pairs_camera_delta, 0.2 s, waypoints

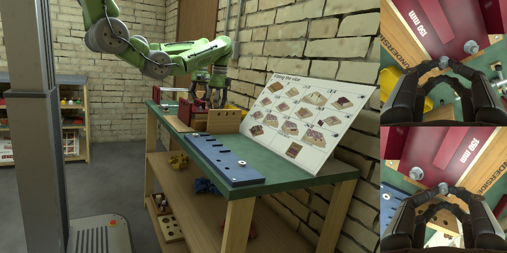R 113 -80 1010, -8 96 29, 60 -19 78, 11, tips 18 -13 146, 18 14 146, -18 5 145, -18 -5 145. L 44 -135 1179, -8 95 29, -98 -13 16, 11, tips 19 13 146, 18 -14 146, -18 -5 145, -18 4 145. Base. Camera 1153, 8 -95 -29

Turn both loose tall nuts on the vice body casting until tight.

R: position x=-1 y=+0 z=-2 rotation rx=-0.5 ry=+5.8 rz=+1.8 grip=-11 thumb thumb_x=+1 thumb_y=+24 thumb_z=-13 index index_x=-2 index_y=-35 index_z=-21 middle middle_x=+0 middle_y=-31 middle_z=-21 ring ring_x=+0 ring_y=+31 ring_z=-22 | L: position x=+3 y=-1 z=+0 rotation rx=-0.5 ry=+5.7 rz=+1.8 grip=-11 thumb thumb_x=-1 thumb_y=-25 thumb_z=-13 index index_x=+0 index_y=+35 index_z=-21 middle middle_x=+0 middle_y=+31 middle_z=-22 ring ring_x=+0 ring_y=-33 ring_z=-23 | base forward=+0 left=+0 turn_left=+0.0
